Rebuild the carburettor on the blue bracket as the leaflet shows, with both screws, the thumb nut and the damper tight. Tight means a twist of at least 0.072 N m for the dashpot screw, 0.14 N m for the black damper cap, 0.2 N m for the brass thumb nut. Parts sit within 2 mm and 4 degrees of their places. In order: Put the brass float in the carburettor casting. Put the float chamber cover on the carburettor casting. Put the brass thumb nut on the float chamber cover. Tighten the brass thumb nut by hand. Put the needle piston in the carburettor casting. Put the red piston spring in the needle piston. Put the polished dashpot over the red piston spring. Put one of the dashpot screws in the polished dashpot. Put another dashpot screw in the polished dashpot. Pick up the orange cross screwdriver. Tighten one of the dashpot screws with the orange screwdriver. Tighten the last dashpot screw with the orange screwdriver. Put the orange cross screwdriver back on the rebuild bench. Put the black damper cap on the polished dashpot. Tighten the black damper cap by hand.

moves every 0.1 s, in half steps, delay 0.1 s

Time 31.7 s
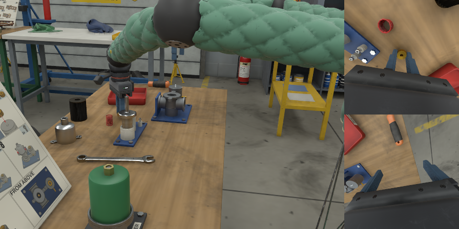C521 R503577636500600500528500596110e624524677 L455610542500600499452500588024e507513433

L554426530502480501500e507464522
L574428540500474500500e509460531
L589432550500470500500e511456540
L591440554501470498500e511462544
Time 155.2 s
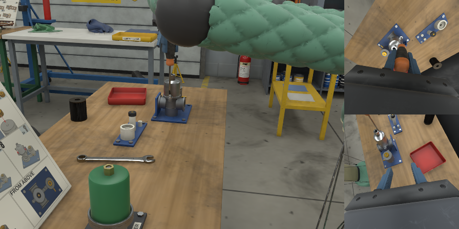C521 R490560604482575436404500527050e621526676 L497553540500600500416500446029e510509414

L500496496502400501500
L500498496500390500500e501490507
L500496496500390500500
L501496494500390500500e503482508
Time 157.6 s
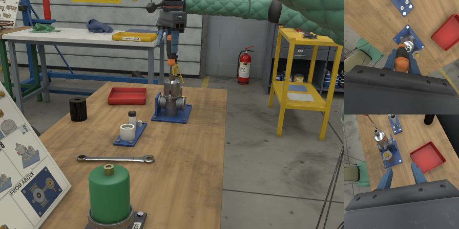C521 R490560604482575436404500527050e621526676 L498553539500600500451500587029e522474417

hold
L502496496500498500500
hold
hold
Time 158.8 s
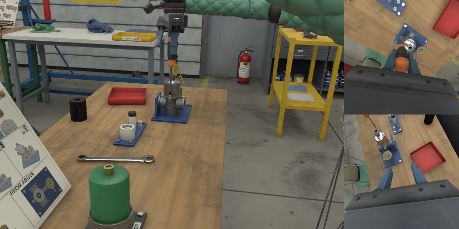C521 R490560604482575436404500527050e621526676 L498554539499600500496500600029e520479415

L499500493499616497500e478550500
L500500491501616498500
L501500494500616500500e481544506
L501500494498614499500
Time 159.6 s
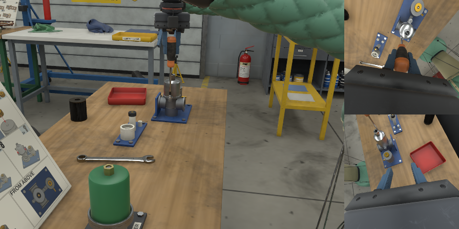C521 R490560604482575436404500527050e621526676 L497554538500600501600500492029e514494412

L497500496499610502500e487534516
L498500499499610502500
L498500499499612502500e488532519
L499500502499610502500
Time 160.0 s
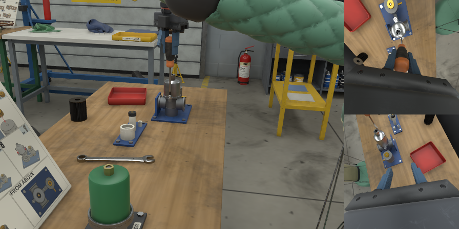C521 R490560604482575436404500527050e621526676 L496554538500600500562500422029e512500412

L500500500499612502500e489530517
L500500500499614502500
L502500501500616500500e490530515
L502500501500616500500
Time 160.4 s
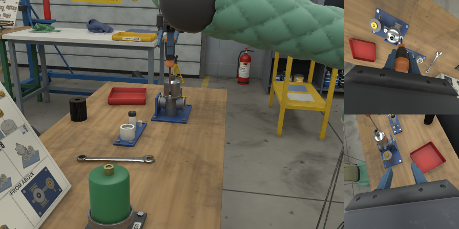C521 R490560604482575436404500527050e621526676 L496554539500600500485500401029e511505413

L504500502500616500500e492528516
L504500500500616500500
L504500500500602500500e493524514
L505500498500580500500
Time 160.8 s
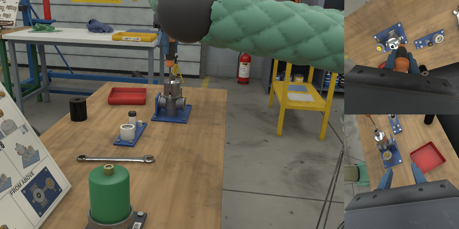C521 R490560604482575436404500527050e621526676 L496554540500600500418500443029e510509414

L504500497500548500500
L504500497500520500500
hold
hold
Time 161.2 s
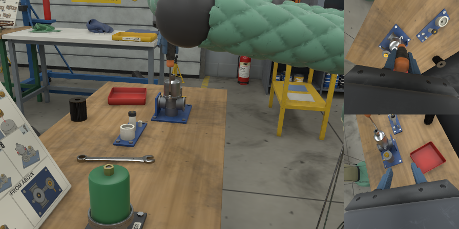C521 R490560604482575436404500527050e621526676 L497554540500600500407500462029e509511414

L501494498
L501488498500496500500
L501486498500474500500e500494509
L502490496499448502500e501492507
L500494496499420502500e501490507
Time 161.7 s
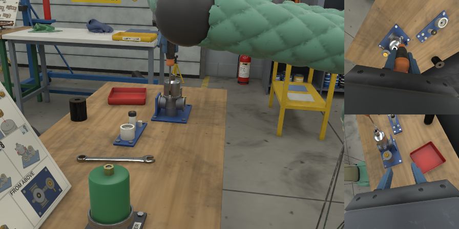C521 R490560604482575436404500527050e621526676 L496553540500600500413500451029e510509414

L498496495502400501500
L499496493502392501500e503486504
L499498493500388500500
L501496494500390500500e503482506
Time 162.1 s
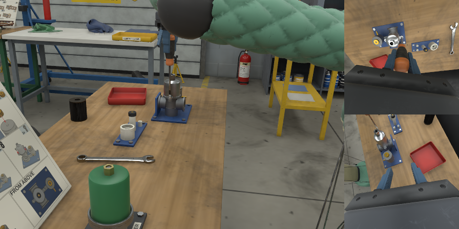C521 R490560604482575436404500527050e622526676 L496553539500600500458500409029e510506413

L503498495500388500500
L504496493500386500500e503482506
L504496493500388500500e503482506
L504496493500388500500e504480509
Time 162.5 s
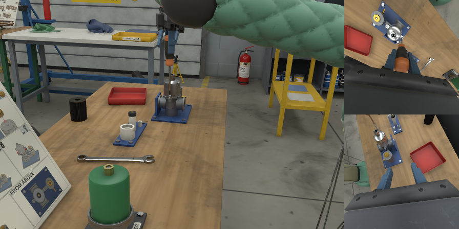C521 R490560604482575436404500527050e621526676 L496553538500600500546500411029e512499412

L505496494500386500500e504482509
L507496495500386500500e504482509
L506496497500388500500e504480509
L505496498500388500500
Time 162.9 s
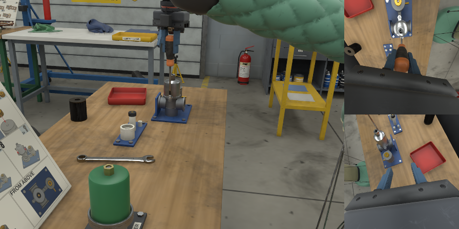C521 R490560604482575436404500527050e621526676 L497553538500600500596500473029e514493412

L505496498500386500500e504480513
L505496498502386501500
L505496498500390500500e508474515
L505496498500388500500
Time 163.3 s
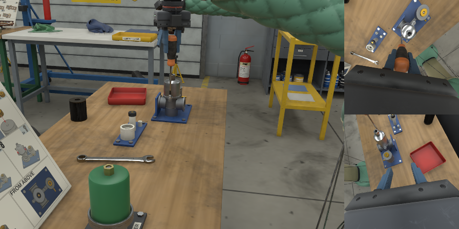C521 R490560604482575436404500527050e621526676 L498553538500600500585500552029e516487413

L504496500500388500500e508472520
L504496502500388500500
L504496502500388500500e510470521
L502496501502390501500
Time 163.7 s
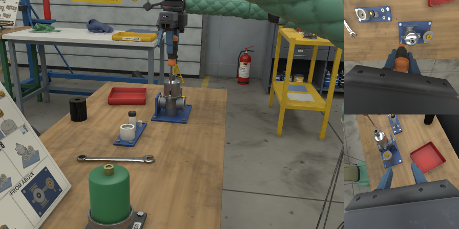C521 R490560604482575436404500527050e621526676 L498553539501600500520500598029e519479415

L501496503501390503500e511468526
L499498502500408500500
L500498500500432500500
L501500498500462500500e500496518
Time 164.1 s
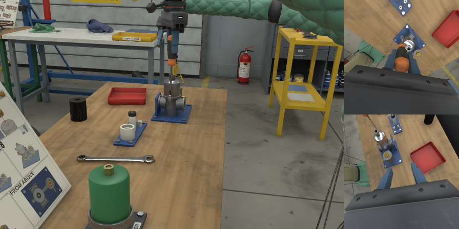C521 R490560604482575436404500527050e621526676 L498553540500600500455500589029e522473417

hold
hold
hold
L502498496500508500500
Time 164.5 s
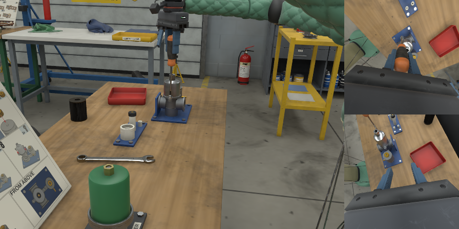C521 R490560604482575436404500527050e621526676 L498554540500600500441500581029e523472418

L502502496500518500500
L502502496500530500500
L503502495500542500500
L503500495500552500500e486528506
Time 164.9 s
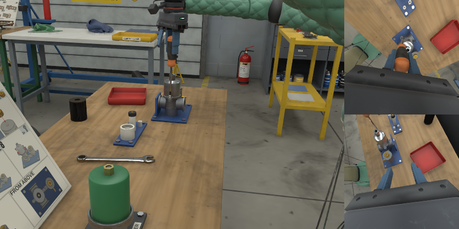C521 R490560604482575436404500527050e621526676 L498554540500600500451500587029e522473417

L503500495500564500500
L503498495498584499500e479540505
L502498492498604499500e479546502
L500500491498614499500e479546501
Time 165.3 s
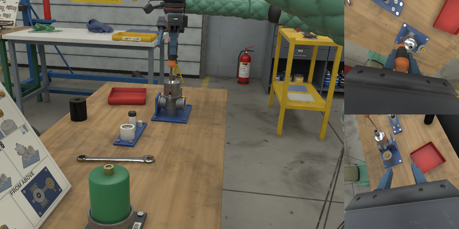C521 R490560604482575436404500527050e621526676 L498554539499600500507500600029e519480414

L500500491498614499500e479548502
L499500493498618499500e479548505
L499500493498616499500
L498500495497618501500e482544509
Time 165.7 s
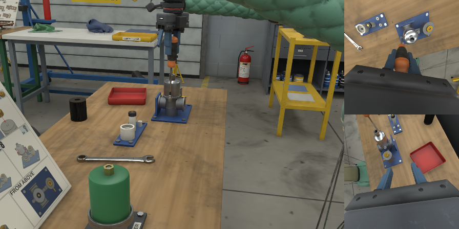C521 R490560604482575436404500527050e621527676 L498554538500600501579500561029e516489412

L498500495497616501500
L497500496497616501500e485538512
L497500496498612499500
L496500498498614499500e487534516
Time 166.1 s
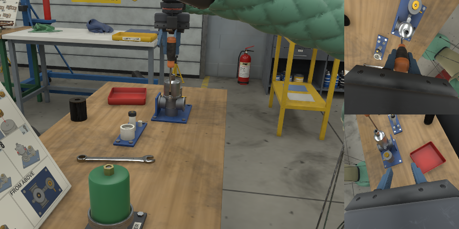C521 R490560604482575436404500527050e621526676 L497554538500600501598500482029e514496412

L498500499499612502500
L498500499499612502500e488532514
L500500500499610502500
L499500502500612500500e488532519
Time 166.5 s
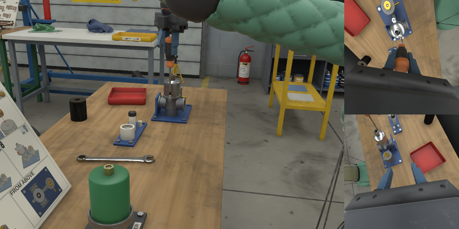C521 R490560604482575436404500527050e621526676 L496554538500600501555500416029e512501412

L501500503499614502500
L502500501499616502500e490528520
L504500502500618500500
L504500502500618500500e491530518
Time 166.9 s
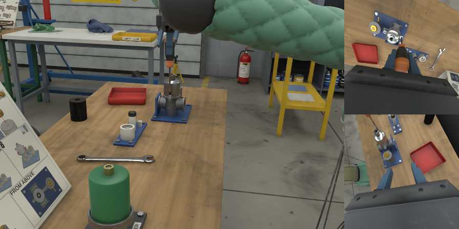C521 R490560604482575436404500527050e621526676 L496554539500600500486500401029e511505413

L504500500500618500500
L504500500500600500500e493524514
L505500498500582500500
L505500498499550502500
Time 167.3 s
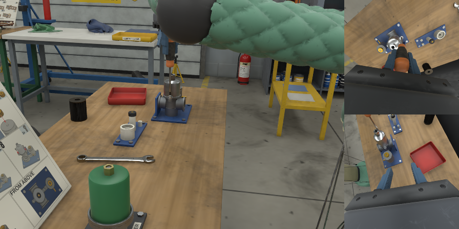C521 R490560604482575436404500527050e621526676 L496555540500600501415500448029e509510414

L504500497497520501500
L501500498498504499500
hold
hold
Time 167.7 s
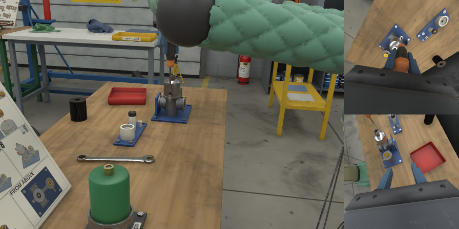C521 R490560604482575436404500527050e621526676 L497555540500600500407500462029e509511414

L504496497
L503488499
L501486498500482500500
L502490496500456500500e500492509
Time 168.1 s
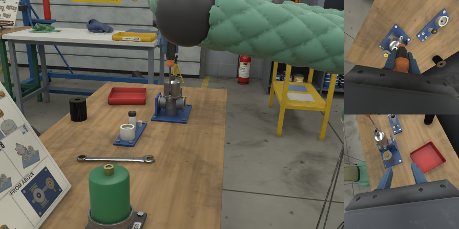C521 R490560604482575436404500527050e621526676 L496553540500600500409500458029e509510415

L500494496500426500500e502488505
L498494495499402502500
L497496492500388500500e502488505
L499498493500386500500
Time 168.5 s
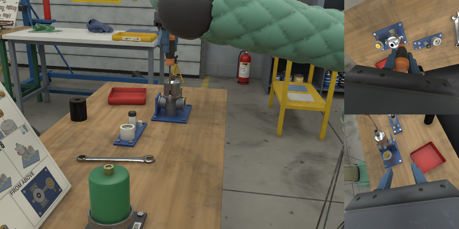C521 R490560604482575436404500527050e621526676 L496553539500600500453500412029e510506414

L500496491502384501500e503482506
L502498492500388500500e503482506
L504496493500386500500e503482506
L505496494500386500500e503484508
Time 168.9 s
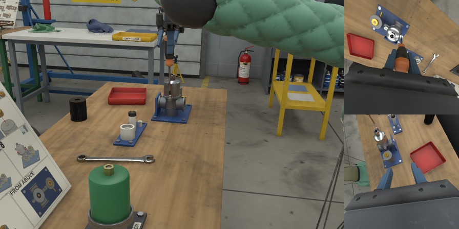C521 R490560604482575436404500527050e622526676 L496553538500600500535500406029e512500412

L505496494500388500500e503484506
L504494493500386500500e504480509
L505496494500384500500e505480507
L506496497500386500500e505480512
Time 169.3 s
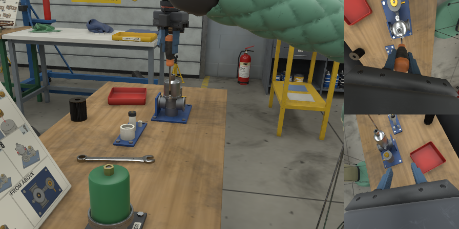C521 R490560604482575436404500527050e621526676 L497553537500600500592500462029e514495412

L508496497500384500500
L508496497500386500500e506476514
L505498498500402500500
L504498497500422500500
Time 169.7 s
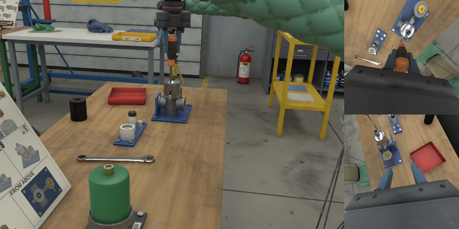C521 R490560604482575436404500527050e621526676 L498553538500600500592500540029e516488412

L503500499500450500500
hold
L502496496502496501500
L502496496
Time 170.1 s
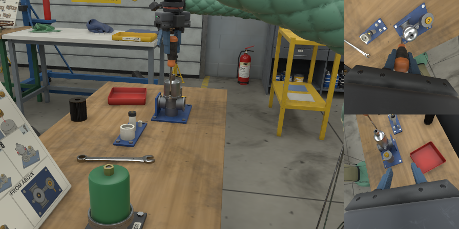C521 R490560604482575436404500527050e621526676 L498554538500600500581500559029e516488412

hold
L504498497500506500500
L502502496500514500500e494508515
L499502497500526500500
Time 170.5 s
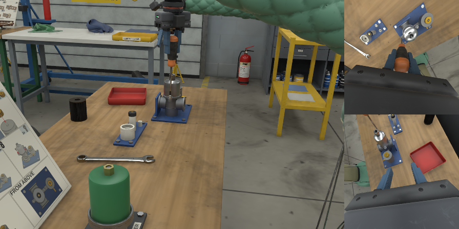C521 R490560604482575436404500527050e621526676 L498554538500600500583500555029e516488412

L500502496500538500500
L500500496497548501500
L500500496497556501500e489524512
L497498496498572499500
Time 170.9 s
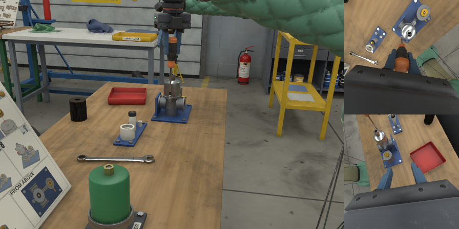C521 R490560604482575436404500527050e621526676 L498555538500600501597500525029e515491412

L497498496498592499500e487532511
L497500496497604501500
L497498496499608502500e486534513
L496498498498608499500
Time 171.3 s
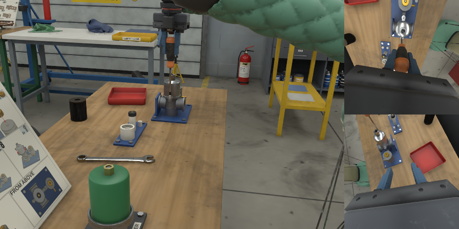C521 R490560604482575436404500527050e621526676 L497555538500600501589500454029e513497411

L498498499498606499500e488530514
L499500502499608502500
L499498502499610502500e489530517
L499500502498608499500
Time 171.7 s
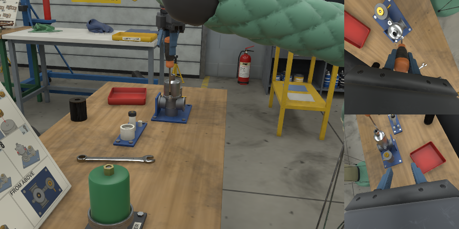C521 R490560604482575436404500527050e621526676 L496555538500600500530500405029e512502412

L502500501500608500500e491528518
L504500502500608500500
L504500502500610500500e491528518
L504500502498610499500
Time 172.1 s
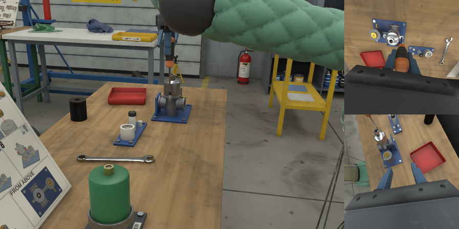C521 R490560604482575436404500527050e621527676 L496555539500600500463500407029e511505413

L506500501500608500500e492526516
L505500498500592500500
L502496496500492500500
hold
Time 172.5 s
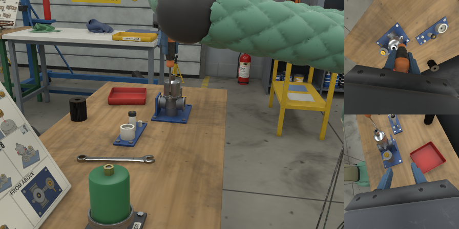C521 R490560604482575436404500527050e621526676 L496555540500600500419500441029e510509414

hold
hold
hold
L502484496500494500500
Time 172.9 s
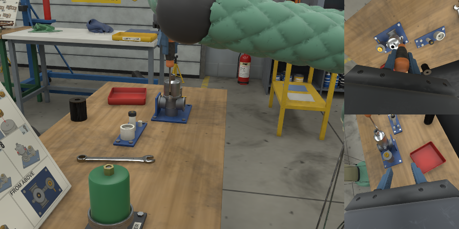C521 R490560604482575436404500527050e621526676 L496555540500600500426500433029e510509414

L502470496500486500500e501486512
L502454496500462500500e503474515
L503452499500434500500e504470518
L503456499500408500500e506470514
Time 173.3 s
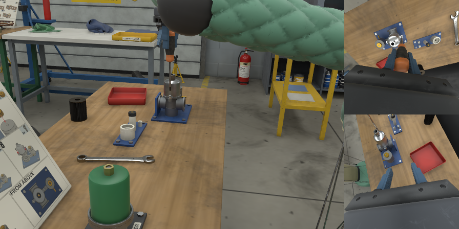C521 R490560604482575436404500527050e622526676 L496548540500600500446500416029e511503414

L500456500500394500500e507466517
L502456501500388500500e509462514
L502458501500386500500e510462516
L504460502500388500500e510460519
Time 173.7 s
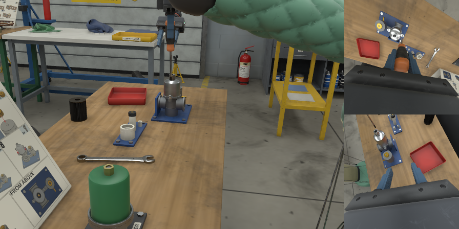C521 R490560604482575436404500527050e621526676 L496539541500600500522500402029e513494415

L504460505500386500500e510462519
L503462506499388502500e511462522
L504466505500388500500e511462522
L503464506500386500500e513460523
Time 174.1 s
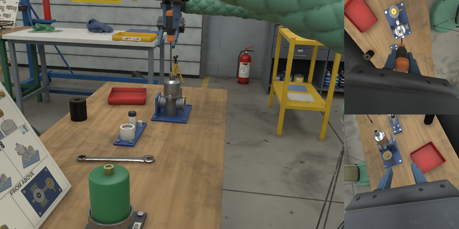C521 R490560604482575436404500527050e621526676 L497532542500600500587500451029e517484417

L503466508502386501500e514460525
L505470512500386500500e516460531
L506470514500386500500e518458534
L508474520500388500500e518458539
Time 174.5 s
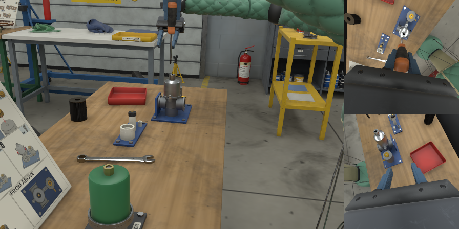C521 R490560604482575436404500527050e621526676 L497526545500600500595500532029e522473421

L506480523502388501500e517460540
L509488527501386503500e518462548
L508496529500384500500e517466549
L509504527500388500500e516470551
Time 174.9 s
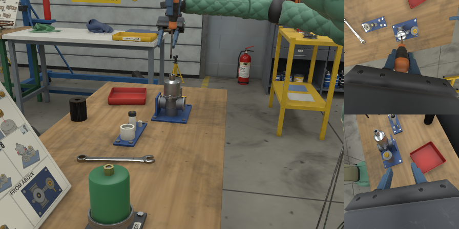C521 R490560604482575436404500527050e621527676 L499524551500600500540500591029e527463427

L507512526502388501500e519468550
L508520524502384501500e520470553
L507522522502384501500e520472553
L506528519500388500500e519476555
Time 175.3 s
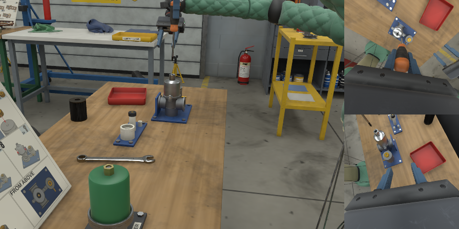C521 R490560604482575436404500527050e621526676 L500529557500600500460500591029e533454435

L507532517500392500500e519478555
L503532511501406503500e517484549
L504534505501426503500e510492541
L503544499502454501500e496508534
